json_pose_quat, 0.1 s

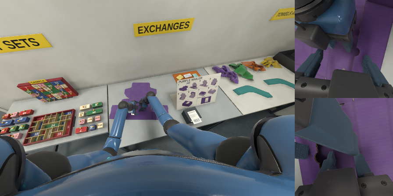R 551 31 19, 3 43 -90, 100 -6 0, 44. L 522 60 61, 34 -36 -87, -92 7 -39, 94. Base. Camera 96 -7 872, 55 -4 -83, -7 -100 0
{"right": {"position": [0.551, 0.031, 0.019], "rotation": [0.148, -0.709, -0.670, -0.160], "gripper": 0.044}, "left": {"position": [0.522, 0.060, 0.061], "rotation": [0.010, -0.633, 0.730, -0.259], "gripper": 0.094}, "base": [0.000, 0.000, 0.000]}

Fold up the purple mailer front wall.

{"right": {"position": [0.547, 0.031, 0.006], "rotation": [0.148, -0.711, -0.670, -0.155], "gripper": 0.045}, "left": {"position": [0.492, 0.076, 0.081], "rotation": [-0.002, -0.639, 0.733, -0.235], "gripper": 0.066}}
